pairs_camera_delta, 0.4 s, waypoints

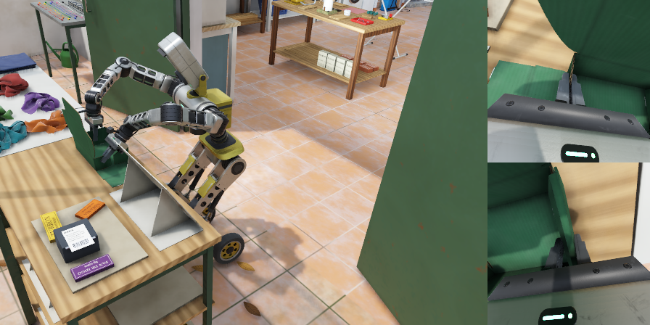R -745 -126 2079, -14 87 46, -63 -44 64, 22. L -638 -13 1896, -61 79 -4, -63 -46 63, 2. Base. Camera 1114, 6 -84 -55

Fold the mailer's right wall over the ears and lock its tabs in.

R: position x=-6 y=-2 z=+6 rotation rx=-5.5 ry=+2.3 rz=-4.2 grip=-22 | L: position x=-1 y=+2 z=+4 rotation rx=+0.2 ry=+0.1 rz=+0.3 grip=-2 | base forward=+0 left=+0 turn_left=+0.0
